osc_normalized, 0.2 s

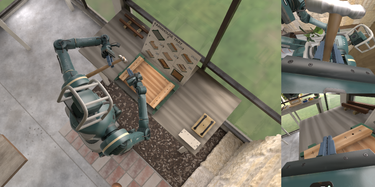R 410 199 76, 14 95 -29, 99 -14 1, 2. L 315 240 241, -36 -93 9, -27 20 94, 23. Base. Camera 164 -442 1744, 12 26 -96, 80 -60 -6

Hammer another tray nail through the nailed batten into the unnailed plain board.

[0.000, -0.005, -0.013, 0.007, -0.005, -0.002, 1.00, 0.000, 0.000, 0.000, 0.000, 0.000, 0.000, 0.98, 0.000, 0.000, 0.000]
